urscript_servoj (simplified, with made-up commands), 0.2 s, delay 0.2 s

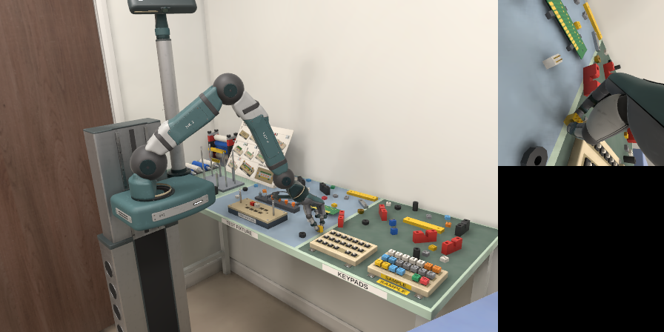R joints -59 46 112 -19 -32, 356 482 888, 35 -4 -94, 11 99 0, 3, tips 15 34 124, 16 58 125, 7 45 63. Torso joints 711. Base. Camera 1138 -514 1518, -72 62 -30, 67 74 -6
servoj([-1.0279, 0.8038, 1.9522, -0.3379, -0.5528])
rq_move(247)
set_thumb([0.015, 0.034, 0.124])
set_index([0.016, 0.058, 0.125])
set_middle([0.007, 0.045, 0.063])
set_torso([0.711])
set_base([0.000, 0.000, 0.0000])

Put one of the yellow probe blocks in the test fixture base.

servoj([-1.0761, 0.6115, 2.0602, -0.2444, -0.5123])
rq_move(255)
set_thumb([0.016, 0.043, 0.121])
set_index([0.017, 0.049, 0.122])
set_middle([0.007, 0.045, 0.062])
set_base([0.000, 0.000, -0.0002])
